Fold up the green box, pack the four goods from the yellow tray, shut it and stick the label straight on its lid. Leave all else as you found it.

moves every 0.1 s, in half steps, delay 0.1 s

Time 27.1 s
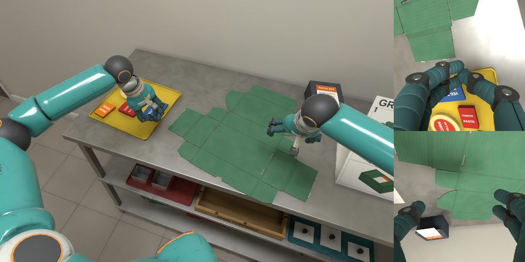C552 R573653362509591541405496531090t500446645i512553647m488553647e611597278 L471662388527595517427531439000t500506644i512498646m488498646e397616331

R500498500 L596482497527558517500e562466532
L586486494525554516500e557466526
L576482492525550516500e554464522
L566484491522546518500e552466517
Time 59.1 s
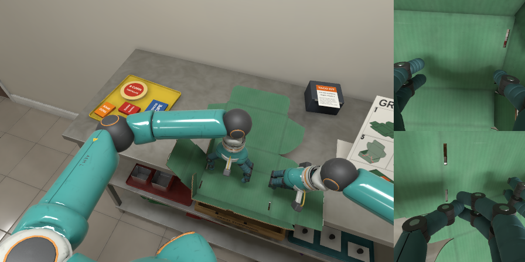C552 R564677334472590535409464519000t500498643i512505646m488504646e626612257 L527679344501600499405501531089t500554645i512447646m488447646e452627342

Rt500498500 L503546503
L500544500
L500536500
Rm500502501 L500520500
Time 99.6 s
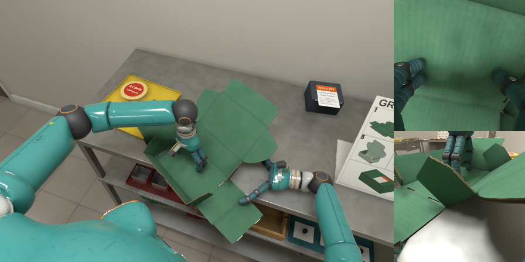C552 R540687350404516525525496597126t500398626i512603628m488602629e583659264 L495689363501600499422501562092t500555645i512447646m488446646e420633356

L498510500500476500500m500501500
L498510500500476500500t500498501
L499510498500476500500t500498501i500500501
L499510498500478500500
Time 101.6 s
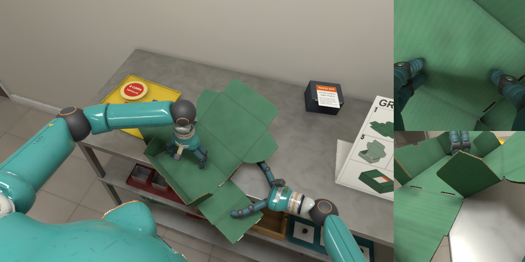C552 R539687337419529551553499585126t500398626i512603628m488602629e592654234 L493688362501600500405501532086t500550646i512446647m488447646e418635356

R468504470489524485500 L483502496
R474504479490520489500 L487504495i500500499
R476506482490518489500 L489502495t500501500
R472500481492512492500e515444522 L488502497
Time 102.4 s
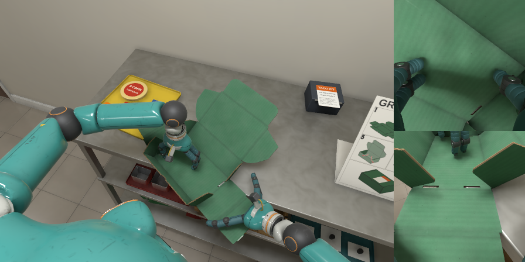C552 R529688327442550565573498568126t500398626i512603628m488602629e599636228 L488688360501600500405501532090t500554645i512447646m488447646e412635356

R495500497498510493500 L494498501
R491506494495510495500 L492504498
R495510497497510489500 L491504496
R502516500497514481500 L485502494
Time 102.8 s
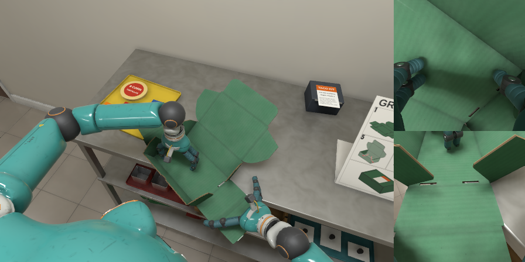C552 R528689326450554567578496562126t500398626i512603628m488602629e596644223 L487688360501600500405501531090t500554645i512447646m488447646e411636356

R508518508499514479500 L480502491
R517510516499506487500 L482502487
R518504519499496496500 L489504487500498500500
R518502519500490500500 L497502489500496502500
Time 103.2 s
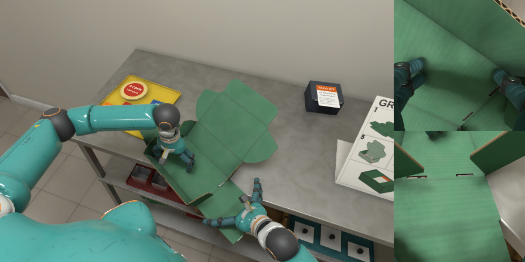C552 R530692327462561570582487556126t500398626i512603628m488602629e592653223 L483688358502600500405501532090t500554645i512447646m488447646e408636356

R516502518500486500500 L501502488498496501500
R516500520500486500500 L503502488498496500500
R516500520500486500500 L502502490500496500500
R516502518500486500500 L502502490500494500500
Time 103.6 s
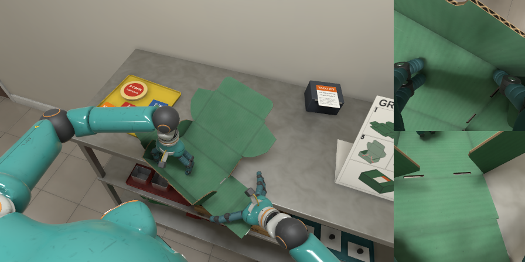C552 R534692331456561566576487563126t500398625i512603628m488602629e596645229 L483688356501600500404501529090t500554645i512447646m488447646e407637355

R516502518500486500500 L502500490500494500500
R516500520500486500500 L503500488500496500500
R515500524500484500500 L505500489500496500500
R517500525500484500500 L505502489500494500500
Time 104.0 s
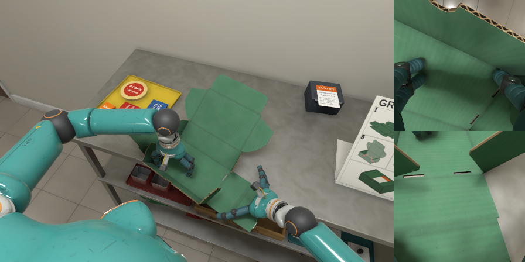C552 R537692335449561561570487571126t500398625i512603628m488602629e599638235 L483688353501600500403501525090t500554645i512447646m488447646e408637355

R515500524500484500500e500498527 L505502489500494500500
R515500522500484500500 L505500489500494500500
R513500524500484498500 L507500489500494500500e504496501
R511500523500484500500 L507500489
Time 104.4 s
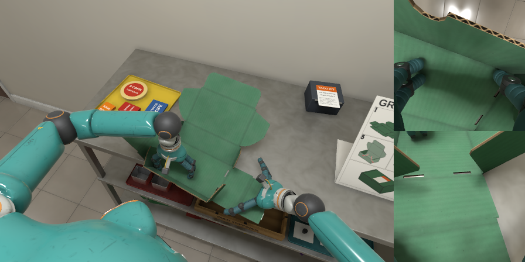C552 R540692340442561555561487578126t500398625i512603628m488602629e599638240 L484688351501600500402501521090t500554645i512447646m488447646e409638355

R510500525500486500500 L507500489500496500500
R510502525500486500500 L507502489498494500500
R510500525500484498500 L507502489498494500500
R511500523500484498500 L507500489500494500500
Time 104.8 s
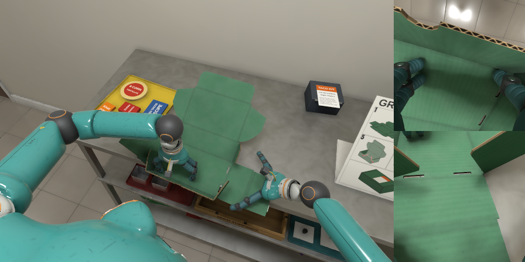C552 R542692345437561548551487585126t500398625i512603628m488602629e597642246 L486689349501600500402501518090t500554645i512447646m488447646e411638355

R508500518500488500500 L506500491
R504500509
hold
L500500500
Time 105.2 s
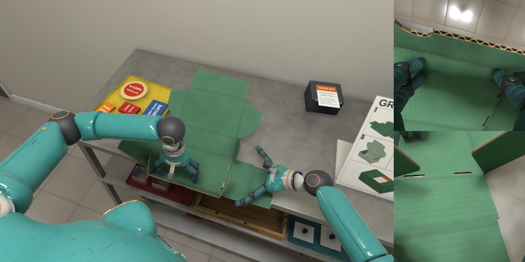C552 R544692349433561542544487589126t500398625i512603628m488602629e595644252 L487689347501600500401501515090t500554645i512447646m488447646e412638355

hold
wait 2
R499502498
hold
hold
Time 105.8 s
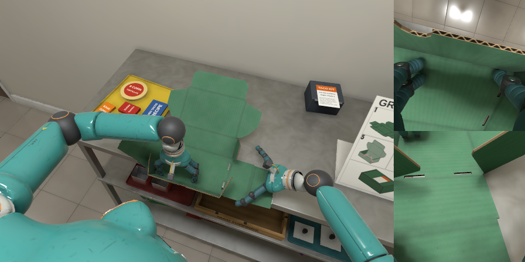C552 R544692349433561542544487589126t500398625i512603628m488602629e596644251 L487689347501600500401501515090t500554645i512447646m488447646e412638355

hold
R498488493501498502500 L507498520500506500500
R493478486501496506500 L514496543500514500500
R492482490502492517500 L518496554500516500500
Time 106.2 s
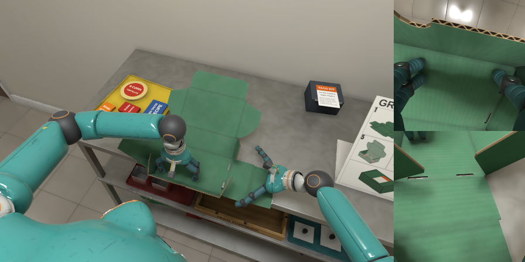C552 R543690347432560542543487589126t500398625i512603628m488602629e596644251 L488688350501600500402501518090t500554645i512447646m488447646e413638355

R490490498504486526500 L516498551500516500500
R489494502505482532500 L514504543500514500500
R489494503506482534500 L510512533500512498500
R490498506504482534500 L506522518
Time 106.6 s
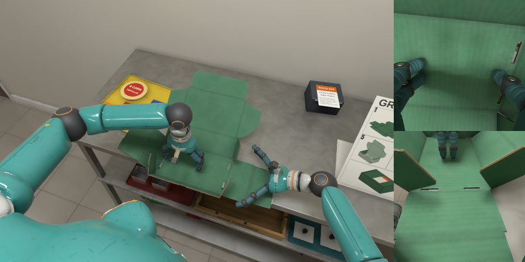C552 R541687347418544536536492593126t500398625i512603628m488602629e593649252 L491689360501600499404501529090t500554645i512447646m488447646e416635356

R494498507505482532500 L501528504
R499502512505482532500 L500528502500500500500
R504506517505484530500 Li500500501
R503504515502490519500 Lt500498501i500499501
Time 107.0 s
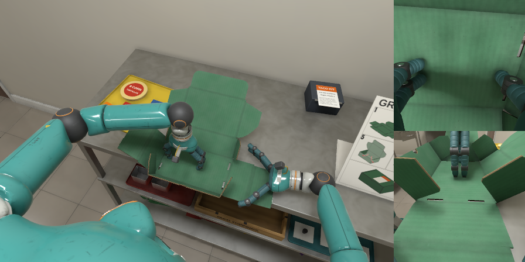C552 R539687348406521525525496597126t500398625i512603628m488602629e585658260 L492690361501600500405501531091t500556645i512448646m488448646e417635355

R502500509501496506500 Lt500497501m500499501
Lt500497502
Lt500496502
Li500498501m500498501
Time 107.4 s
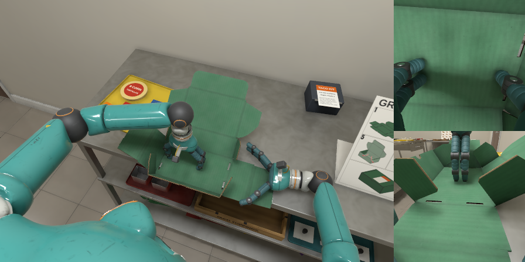C552 R540687349404515522522496598126t500398625i512603628m488602629e582660265 L492689361501600500405501531091t500556645i512448646m488448646e417635355

Lt500495501
R502498507 Lt500495501i500498501
R504496509 Li500498501
Li500498501
Lt500495501m500498500
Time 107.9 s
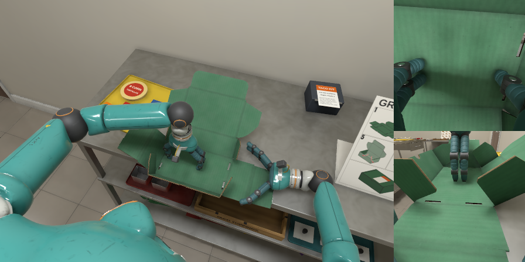C552 R540687349404516522522496597126t500398625i512603628m488602629e582659266 L492689361501600500405501531091t500555645i512447647m488447647e417635356

hold
hold
R497506522500498500500 L498528501t500494501
R490512539500494500500
R477512542500492500500 Li500497501
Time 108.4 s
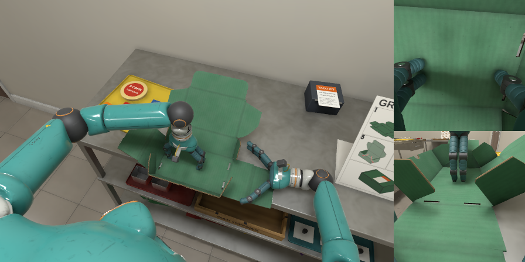C552 R540687351404516522522496598126t500398625i512603628m488602629e581659268 L492689361501600500405501531091t500555645i512447647m488447647e417635356

R469508534500492500500 Lm500498500
R464502522502494500500
R462498511502496500500e493498511 Lt500494501
R472494489e513504481
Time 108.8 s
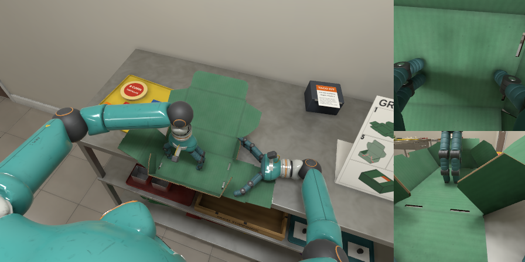C552 R533689357403515516516496599126t500398625i512603628m488602629e574659278 L492689361501600499405501531091t500555645i512447647m488446647e417635356

R481492469502498499500
R486492457 Li500498500
R485488461
R482492473500510500500i500498502
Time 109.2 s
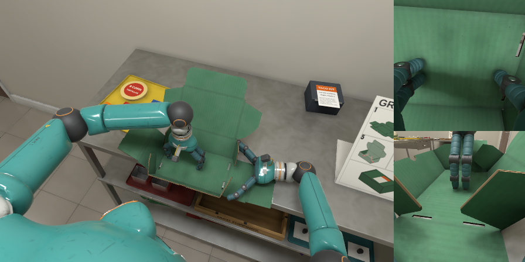C552 R528687352402516515515494599126t500398625i512604627m488602629e578660271 L492689361501600499405501531091t500555645i512447647m488446647e417635356

R482494489500518500500t500504504i500498502m500495503
R485494501500522500500t500505505i500498502m500494504 Lt500493502m500501500
R489492510500522500500t500505505m500494504
R495494511500514500500t500502501i500496503m500499501 Li500499501
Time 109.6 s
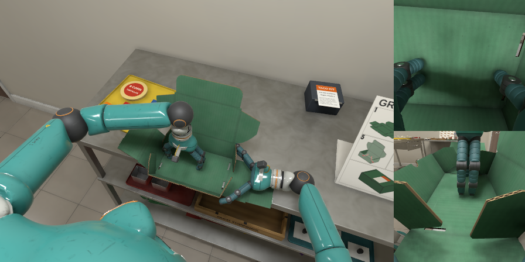C552 R525685349405516526526494597126t500401628i512605627m488598632e581663260 L492689361501600500405501531091t500555645i512447646m488446647e417635356

R500496510t500503502i500495505m500498502 Lt500493501
R502498507t500505503i500494505m500496502
R503498505500500502500i500495504
hold
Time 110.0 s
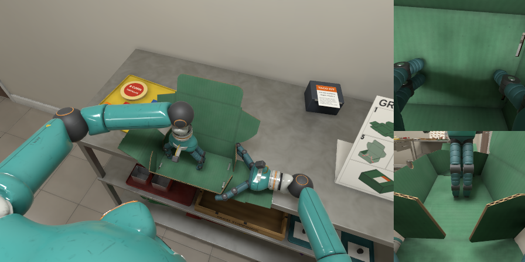C552 R524684350407516532531495595126t500403630i512603629m488595634e582663258 L492689361501600500405501531091t500555646i512447646m488446646e417635356

R501498504i500498501 Lm500501500
Lt500493500
R503498503498500500500t500503502i500498501m500499501
R503498503t500504503i500497502 Lm500502500
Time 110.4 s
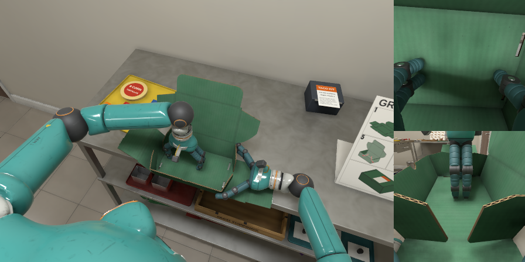C552 R525684350406515532531495595126t500405631i512600630m488592635e582663258 L492689361501600500405501531091t500554646i512447646m488446646e417635356

R503498503t500504503m500498501
R503500503t500504503i500497502m500497502
R503500503498500501500t500506504i500496503m500495503
R503498503t500506504i500495503m500494503
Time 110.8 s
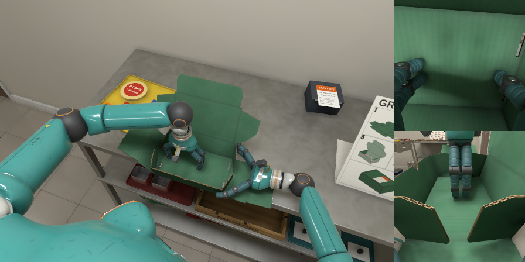C552 R525683350406516532531496595126t500407633i512599631m488591636e582663258 L492689361501600499405501531090t500554645i512447646m488447646e417635356

R503498503t500506504i500495503m500493503
Rt500506504i500495503m500492504
Rt500507504i500495503m500493504 Lt500492501m500500501
Rt500507504m500492504 Li500500501
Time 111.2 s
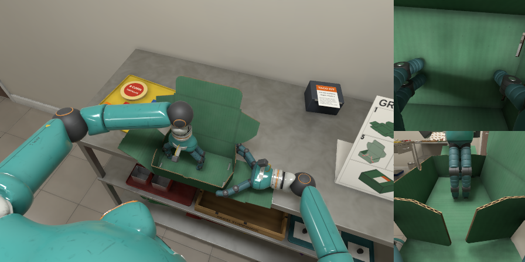C552 R526683350406515531531497595126t500411636i512595633m488587638e582663258 L492689361501600499405501531090t500554645i512447646m488447646e417635356

R501502504t500508505i500496503m500491505
Rt500508504i500496502m500490505
Rt500509505i500495503m500488506
Rt500509505i500488506m500488506
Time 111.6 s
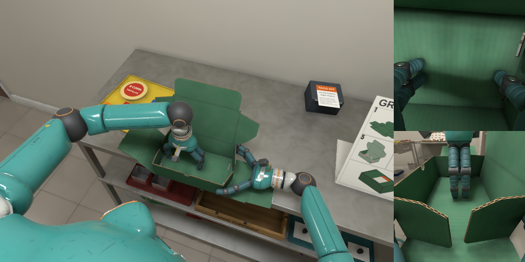C552 R526683350406515531531497595126t500415638i512590636m488583640e582662259 L492689361501600500405501531090t500554645i512447647m488447647e417635356

Rt500509505i500488506m500488505
Rt500510504i500489505m500487505
Rt500512505i500492504m500488505
Rt500516507i500489505m500484507 Lm500499500
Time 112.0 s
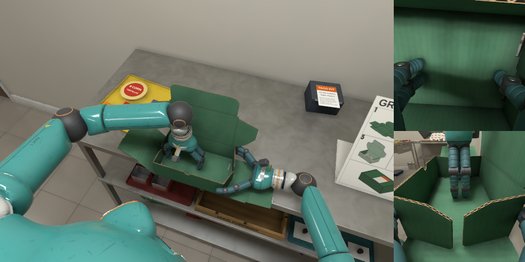C552 R526683350406515532531496595126t500418640i512580641m488578643e583662258 L492689361501600500405502531090t500555645i512447647m488448647e417635356

Rt500520509i500486507m500480508
Rt500513507i500492505m500485507
Rt500506503i500497502m500494503 L500502500
Rt500501500i500501499m500501499 L500462500
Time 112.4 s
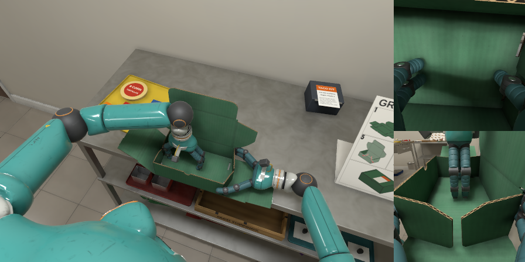C552 R527682350406515532531496595126t500418641i512577644m488576645e583662258 L492689361501600500405501531090t500555645i512447647m488448647e417635356

Rt500500498i500502498m500502498 L498422501t500494501
Rt500499498i500503499m500503499 L493404502t500502500i500499500
Rt500497497i500504499m500503499 L477418503499500498500t500496499i500507499m500509500
Rt500491493i500509495m500510494 L454436511498500493500t500493499i500510499m500511500e444450511
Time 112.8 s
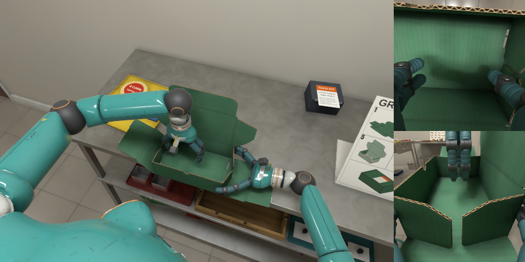C552 R526682351406515532531496595126t500416639i512581642m488579643e583662259 L491676362501600500405501531084t500547646i512446647m488447647e417629358

Rt500489492i500509494m500511492 L427454521495500488500i500510500m500511500e408456506
Rt500490492i500506495m500507495 L402468530493502486500t500504500i500501500m500500499e385476492
Rt500497498i500495502m500497502 L389478533494502484500t500495500i500507500m500506500
Rt500513508i500482509m500485508 L389478533494500484500t500503500i500504500m500504500
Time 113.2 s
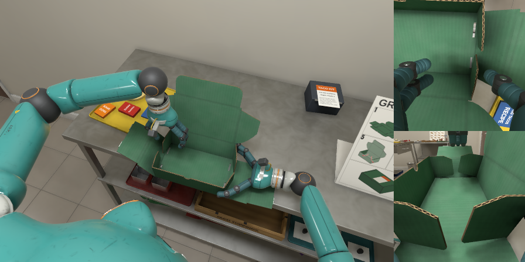C552 R526683351406515532532497595126t500404630i512592635m488589637e583663258 L477664366509600497405510531069t500542646i512455647m488457647e399621359

Rt500527515i500473513m500475511 L392484531494500484500t500497500i500505500
Rt500535516i500470512m500470510 L395488532493502480500t500489498i500508499m500508499
Ri500479507m500477506 L407506529489502469500t500477496i500516498m500516498e395518441
Rt500526510i500482507m500477507 L415526527482500454500t500501500i500499500m500499500e400536428
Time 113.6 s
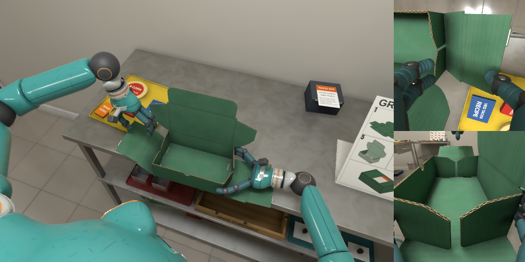C552 R526683351406515531531497595126t500418639i512574645m488573645e583662258 L454660373523597493408524531060t500539645i512461647m488462647e373619350

Rt500519508i500489505m500483506 L424540525481500444500i500495501
Rt500511506i500495503m500489505 L428542526482500440500
Rt500506503i500498501m500493503 L437550522483500444500
Rt500504503i500499501m500494503 L451552517487500454500
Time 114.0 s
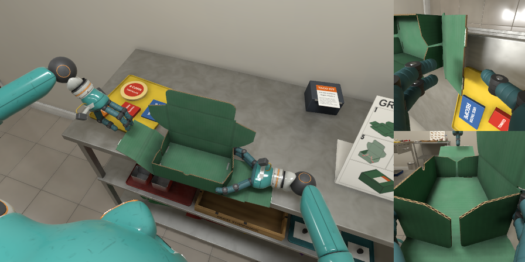C552 R526683351406515531531497595126t500417640i512575645m488574646e582662259 L438666379558579480425561525059t500539645i512462647m488463646e354628335

Rt500503501i500501500m500495502 L475556508491502469500
Rt500502501m500496502 L500560498
Rt500501501 L511546497
Rm500497501 L507522498
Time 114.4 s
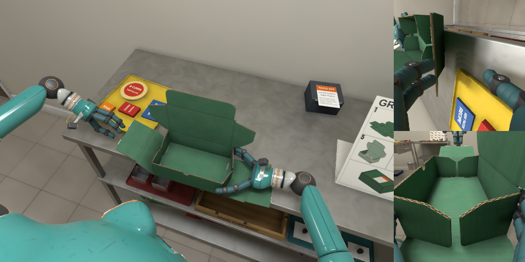C552 R526683351406515532531497595126t500415639i512577645m488575646e582662259 L432677381575561475442579520061t500540645i512462647m488462646e353639330

Rt500501501m500497501
Rm500498501
hold
Rt500501500i500499500m500499500 L505510495500498500500
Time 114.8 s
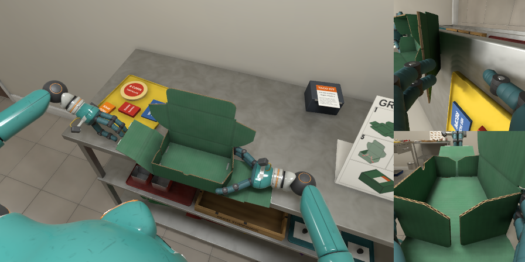C552 R526683351406515532531497595126t500414639i512578645m488576646e582662259 L433679380575562475442579520061t500540645i512462647m488461646e353640330

Rt500501500i500499500m500499500 L515526489
Rt500498499i500501499m500501499 L524520487
Rt500497499i500502499m500502499 L530492489500500498500
Rt500496497i500503498m500503498 L533468490503502497500
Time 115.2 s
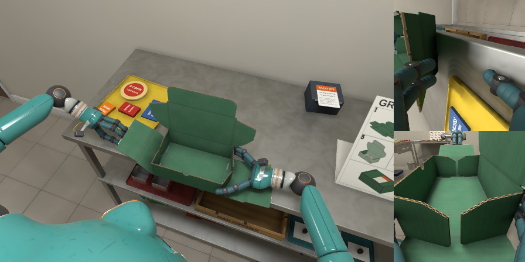C552 R526683351406515532531497595126t500412638i512579644m488577645e582662259 L436683378575562475441579519061t500540645i512462647m488461646e354643329

Rt500495495i500508494m500511493 L538458489503504495500e502488511
Ri500509493m500511492 L540456489505504495500
Rt500499498m500508494 L544460488503504495500
Rt500502501i500503497m500503498 L535470492503504495500
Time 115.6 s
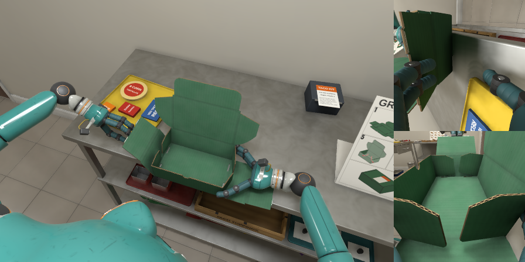C552 R526683350406515531531497595126t500405632i512589637m488586639e583663258 L444675376576560476444580522061t500540645i512462647m488462646e354641331

Rt500505503i500493504m500494504 L517490496
Rt500514509i500482510m500485508
Rt500526513i500473512m500475510
Rt500528512i500473510m500475508
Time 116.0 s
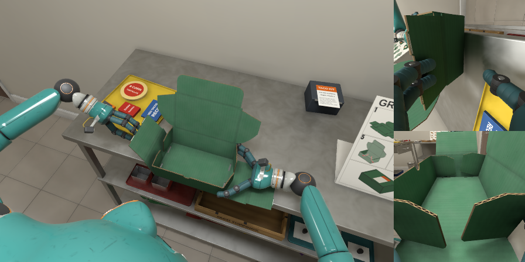C552 R526683351406515531531497595126t500408634i512588637m488583641e583663258 L448671375577559475446581525061t500540645i512462647m488461646e356641332

Rt500519508i500484506m500483505 Lm500499500
Rt500519508i500487506m500482507
R499502496t500512507i500493505m500488506
Rt500507504i500497503m500492504
